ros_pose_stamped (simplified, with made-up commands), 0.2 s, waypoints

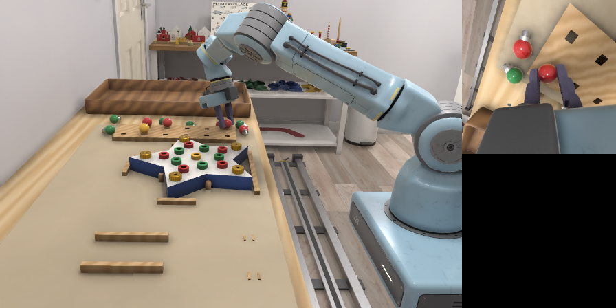R 456 -407 807, -24 24 -94, 72 70 -1, 25. Base. Camera 497 737 1181, -4 -92 -38, -100 3 3
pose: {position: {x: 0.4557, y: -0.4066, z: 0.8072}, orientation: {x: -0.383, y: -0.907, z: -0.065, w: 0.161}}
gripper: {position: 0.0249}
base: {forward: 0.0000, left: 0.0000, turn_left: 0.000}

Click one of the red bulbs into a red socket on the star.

pose: {position: {x: 0.4573, y: -0.4033, z: 0.8406}, orientation: {x: -0.384, y: -0.907, z: -0.064, w: 0.161}}
gripper: {position: 0.0004}
